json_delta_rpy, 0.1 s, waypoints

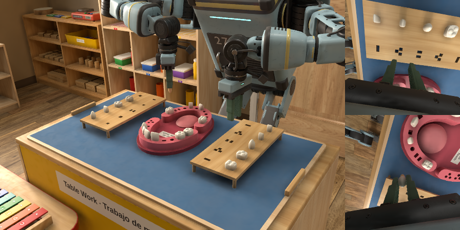R 399 -118 132, 0 -1 -100, 82 58 -1, 18. L 468 190 112, 0 0 -100, 100 -8 0, 29. Base. Camera 1343 658 586, -70 -57 -43, -62 79 -5

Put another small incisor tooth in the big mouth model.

{"right": {"position": {"x": 2.8, "y": 58.6, "z": -6.9}, "rotation": {"roll": 0.5, "pitch": -0.1, "yaw": 12.9}, "grip": 0.09}, "left": {"position": {"x": -63.4, "y": 74.6, "z": -10.8}, "rotation": {"roll": 0.5, "pitch": 0.3, "yaw": 2.5}}, "base": {"forward": -0.4, "left": -0.4, "turn_left": 0.0}}
